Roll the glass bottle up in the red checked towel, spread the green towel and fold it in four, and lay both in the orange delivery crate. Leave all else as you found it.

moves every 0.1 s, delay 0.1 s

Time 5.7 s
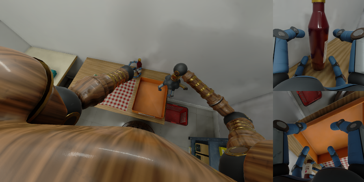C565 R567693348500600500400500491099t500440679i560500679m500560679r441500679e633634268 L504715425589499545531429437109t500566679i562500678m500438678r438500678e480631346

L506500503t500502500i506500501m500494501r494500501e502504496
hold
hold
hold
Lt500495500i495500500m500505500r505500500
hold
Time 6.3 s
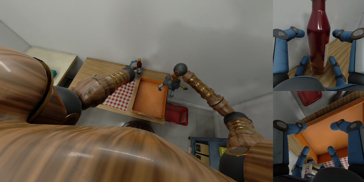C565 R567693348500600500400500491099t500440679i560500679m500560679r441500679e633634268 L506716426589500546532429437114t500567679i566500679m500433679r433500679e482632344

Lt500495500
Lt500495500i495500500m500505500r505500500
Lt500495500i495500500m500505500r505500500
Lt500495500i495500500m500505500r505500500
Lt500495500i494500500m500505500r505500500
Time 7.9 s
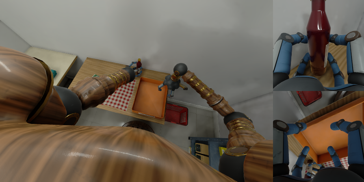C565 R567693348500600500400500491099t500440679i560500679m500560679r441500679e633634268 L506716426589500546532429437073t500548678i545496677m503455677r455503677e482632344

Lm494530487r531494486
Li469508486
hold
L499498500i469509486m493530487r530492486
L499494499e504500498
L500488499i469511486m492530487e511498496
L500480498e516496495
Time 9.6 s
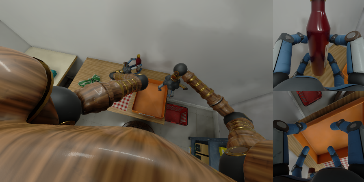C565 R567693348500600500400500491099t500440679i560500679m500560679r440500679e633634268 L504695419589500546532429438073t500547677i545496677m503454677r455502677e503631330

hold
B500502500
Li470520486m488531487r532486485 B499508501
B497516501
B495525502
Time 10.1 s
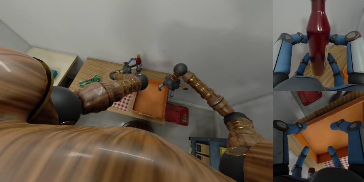C565 R566693348499600500400499491099t500440679i560500679m500560679r440500679e632634268 L504695419589500546532429437074t500547677i545497677m503454677r455502677e502631330

Li470522486r533485485 B494534502
B493541503
Lm487531486r533485484 B491547503
B490553504
B490558504
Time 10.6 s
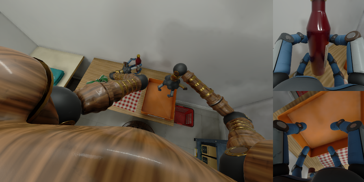C565 R566693348500600500400500491099t500440679i560500679m500560679r440500679e635634267 L504695419589500546532429438074t500547677i545497677m503454677r455502677e505631330

Lm485531486r532484484 B489561505
B488564505
L498498499 B488566505
B489567505
B489566505
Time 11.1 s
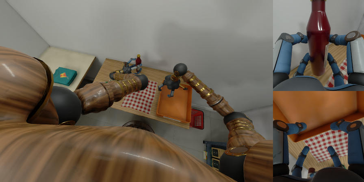C565 R567693348500600500400500491099t500440679i560500679m500560679r440500679e637634267 L504695419589500546532429437074t500547677i545497677m503454677r455502677e506631329

Lm484531486r532483485 B489564504
B489561504
B489558504
B490553504
Lm483531486r532482485 B492547504
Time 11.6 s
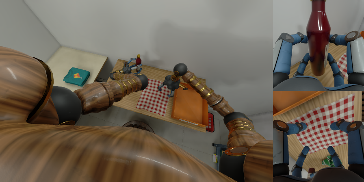C565 R567693347500600500400500491099t500440679i560500679m500560679r440500679e637634267 L504695418589500546532429437074t500547677i545497677m503454678r454502678e506631329

B493540503
B494533502
Lt501478491i471522486m482532485r532481484 B495525502
B497517502
B499508501
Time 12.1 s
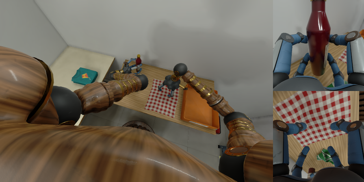C565 R568693347500600500400500491099t500440679i560500679m500560679r440500679e635634267 L505695418589500546532429437074t500547677i545497677m502454678r454501678e505631329

hold
hold
hold
Lt501478491m480532485
hold
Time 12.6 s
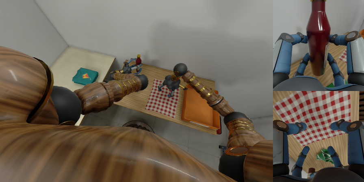C565 R567693348500600500400500491099t500440679i560500679m500560679r440500679e632634268 L504695419589500546532429437074t500547677i545497677m502454678r454501678e502631330

hold
hold
hold
hold
R502500494500499500500t500503500i497500500m500497500r503500500 L505498494501504502500e499507493
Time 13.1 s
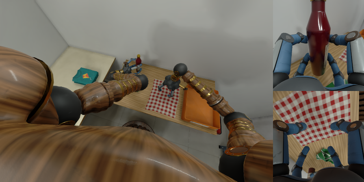C565 R567693348500600500400500491099t500440679i560500679m500560679r440500679e633634267 L504695419589500546532429437074t500547677i545497677m502454678r454501678e503631330

R505501488500498500500t500508500i491500500m500491500r509500500 L512497489502508504500e499515483
R510502480500497500500t500511500i488500500m500488500r512500500 L523496481503514507500e498523472
R515504473500495500500t500511500i488500500m500488500r512500500 L532494475504520509500e494529466
R517505469500494500500t500511500i488500500m500488500r512500500 L538494471504524510500e489530466
R517505469500494500500t500511500i488500500m500488500r512500500 L540493470504525511500e484528471
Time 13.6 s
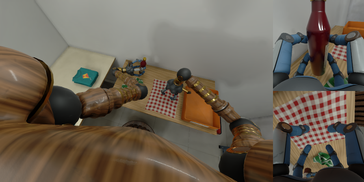C565 R573695338500600500401500484076t500452679i548500679m500548679r452500679e637633259 L517694409597510521523436427074t500547677i545497677m502454678r454502678e502641318

R517505469500494500500t500511500i489500500m500489500r511500500 L540493471505524511500e480524477
R517505469499494500500t500505498i492500497m500492497r508500497 L539494472505524510500e478519485
R517505469499494500500t500501500i499500500m500499500r501500500 L537495473504523510500e478515494
R517505469499494500500t500501500i498500500m500498500r502500500 L534495475504521509500e481510500
R517505468499494499500t500510498i487500496m500487496r513500496 L531494477504519508500e487504506
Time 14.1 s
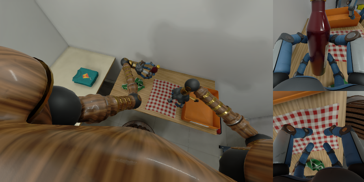C565 R583698321500600500404500473054t500463678i536500678m500536678r464500678e645629240 L539692392592532477498445417074t500547677i545497677m502454678r454502678e492653306

R518505468500494499500t500500501i500500501m500500501r500500501 L529494479503518508500e492499510
R518505469500494500500t500501499i497500499m500497499r503500499 L528494480503517508500e497496514
R517505469499494500500t500497502i506500503m500506503r494500503 L528494480503517507500e499494515
R516504470499495500500 L528493481503517507500e498493518
R514504472500495500500 L528493481503517507500e497491520
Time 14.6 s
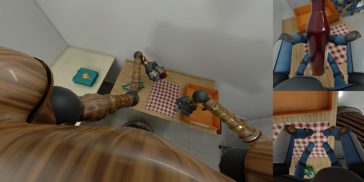C565 R593702304500600500408500462048t500466678i533500678m500533678r467500678e651620221 L556691378572548449477448418074t500547677i545497677m502454678r454502678e487654310

R510503479500496500500 L529494480504517507500e500488522
R506501487499497500500 L529494480504517507500e504484524
R503500493 L528494480504518507500e508480527
L527493480504520507500e513476528
L523493481505521506500e515473529
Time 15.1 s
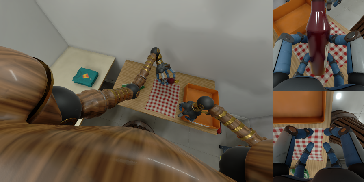C565 R597703296500600500410500457049t500466679i535500679m500535679r465500679e653613210 L572690366542560433457448426074t500547677i545497677m502454678r454502678e488647322

L518493482507522504500e515470527
L511492485508523502500e514470525
L505492487508524500500e512472523
L500492489508525498500e509475521
L497492489508526498500e508476518
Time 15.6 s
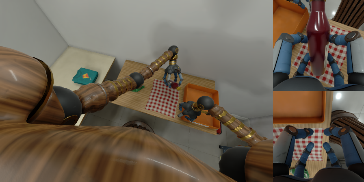C565 R597703296500600500410500457049t500466679i535500679m500535679r465500679e653613210 L578689356507572431430454446074t500547677i545497677m502454678r454502678e495633334

L496493489509527498500e507478516
L497493488509528497500e507480513
L497493488509528497500e507482511
L496493487509528497500e506484509
L496496487509528496500e502486510
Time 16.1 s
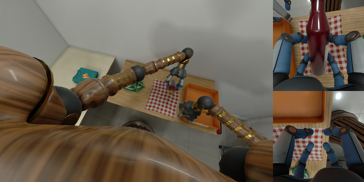C565 R597703296500600500410500457049t500466679i535500679m500535679r465500679e653613210 L576687351477583450408464483074t500547677i545497677m502454678r454502678e496625342

L496499486508528495500e498486513
L495505486507528493500e492487516
L495510487507527490500e486487518
L494516487506526488500e481494515
L493521486504526487500e477506508
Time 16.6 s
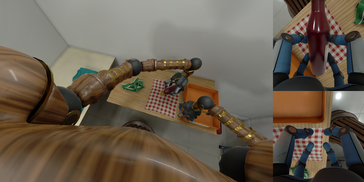C565 R597703296500600500410500457049t500466679i535500679m500535679r465500679e653613210 L573692345470593480408477530074t500547677i545497677m502454678r454502678e491619350

L493523485503526486500e474514503
L493524486503526485500e472515502
L494528487503525486500e472515500
L494533489503525487500e474518496
L495537490502524490500e479520491
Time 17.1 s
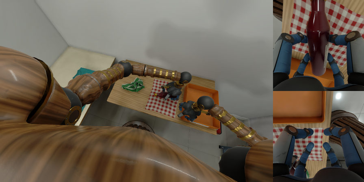C565 R597703296500600500410500457049t500466679i535500679m500535679r465500679e653613210 L571708338491600497431496572074t500547677i545497677m502454678r454502678e476626352

L496540493502521493500e488516490
L497535496501515496500e495510493
L498524498500509498500e500505495
L499512500500504499500e502502497
L499502500e502500499
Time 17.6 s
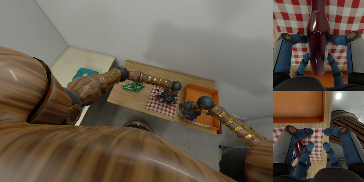C565 R597703296500600500410500457049t500466679i535500679m500535679r465500679e653613210 L570728336500600500456500590074t500547677i545497677m502454678r454502678e469634348

L499498500500500500500e502499500
Le502499501
hold
hold
hold
L499498499
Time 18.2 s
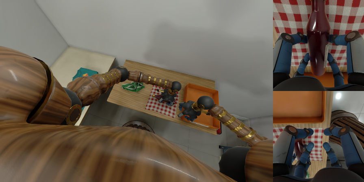C565 R597703296500600500410500457049t500466679i535500679m500535679r465500679e653613210 L570728336500600500457500590074t500547677i545497677m502454678r454502678e469634348

L499500499500501500500
L500502499
L500503499500501500500
L500502499
L499502499
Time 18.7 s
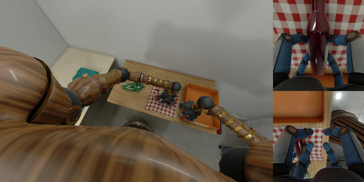C565 R597703296500600500410500457049t500466679i535500679m500535679r465500679e653613211 L571731336500600500458500591074t500547677i545497677m502454678r454502678e470634347

L499502499
L499503499
L499502500
L499497499
L498497499
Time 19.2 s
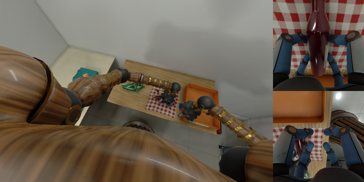C565 R597703296500600500410500457049t500466679i535500679m500535679r465500679e653613211 L571732336500600500458500591074t500547677i545497677m502454678r454502677e471635347

Lt501477491i470521485m480532484r532480484
L499497500
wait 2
L499499500t501481493i471513488m488530487r530489487
Lt500492497i488508496m493513496r512493496
L498499500t500501500i500500501m500500501r500500501
Lt500501500i501500500m500499500r499499500
Lt500501500i501501500m499498500r498499500
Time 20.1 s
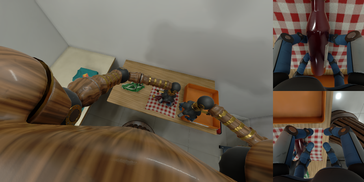C565 R597703296500600500410500457049t500466679i535500679m500535679r465500679e653613211 L571732336500600500458500591076t500549678i547495678m503453678r453503678e471635347

Lt500502500i502502500m499498500r498499500
Lt500505500i505502500m498495500r495499500
Lt500513500i514504500m497487500r486498500
Lt500513501i517505500m497486500r486498500
Lt500508501i511503500m498491500r490498500
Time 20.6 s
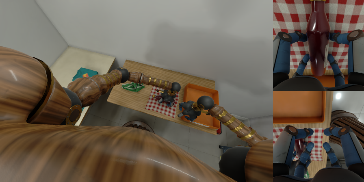C565 R597703296500600500410500457049t500466679i535500679m500535679r465500679e653613211 L571732336500600500458500591094t500558678i555498678m501444678r445501678e471635347

Lt500501501i504501501r496499501
Li499500501
L499499499t500499500
L499495499i499500500
L499489499
L499480499
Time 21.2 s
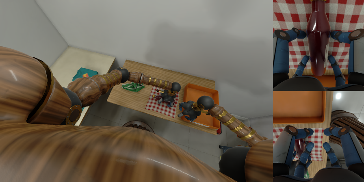C565 R597703296500600500410500457049t500466679i535500679m500535679r465500679e653613211 L571732336500600500458500591104t500561679i562500679m500438678r438500679e471635347

L498473499
R496502500 L493473497
R494506501 L486478495t500499500i498500500m500501501r502500500
R490510503 L476488491500500500500t500493500i493500500m500507501r508500500
R486514505 L468498488t500488500i488500500m500511500r512500500e473504503
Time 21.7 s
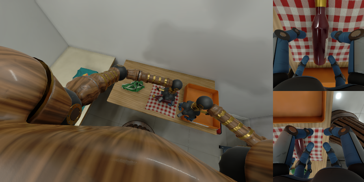C565 R596704296500600500410500457049t500466679i535500679m500535679r465500679e653614212 L568719335500600500458500591104t500561679i562500679m500438678r438500679e466633351

R485517506 L463504485500500500500t500488500i488500500m500512500r512500500
R484518506 L461505485t500488500i488500500m500512500r513500500
R484519506 L460506485t500488500i488500500m500512500r513500500
R484518506 L461506485t500488500i488500500m500512500r513500500
R485517506e489517510 L463505485500499501500t500493500i492500500r503500500
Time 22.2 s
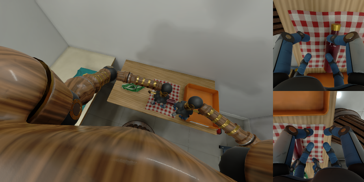C565 R589714300500600499410500457049t500466679i535500679m500535679r465500679e649622218 L549721328501600501458500591071t500544679i546500679m500454679r455500679e447637350

R486516505 L465505486t500495498i491500497m500509497r509500497
R488513503 L472504489t500499500i498500500m500501500r502500500
R492508503 L481503493t500499500i498500499m500502499r503500499
R496504502 L490501496t500492498i488500496m500512496r511500496
L496500498t500500501i500500501m500499501r500500501
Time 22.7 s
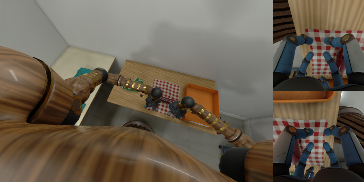C565 R583722303500600499410500457049t500466679i535500679m500535679r465500679e645629223 L533723321501600501457500590054t500536678i536500678m500463678r464500678e433638348

Lt500499500i499500500m500500501r501500500
Lt500495498i493500498m500506498r508500498
Lt500501501i502500501m500499501r498500501
Lt500502501m500499501
R498499499
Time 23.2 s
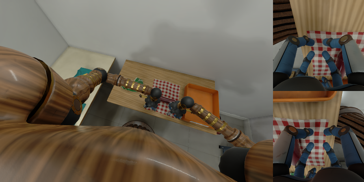C565 R582723303500600500410500457049t500466679i535500679m500535679r465500679e645629223 L532723321500600501457500590041t500530677i528500676m500470676r472500676e432638348

L498499501r497500501
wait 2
L499500499
hold
R499500500 L499501499
R499504500 L500504499
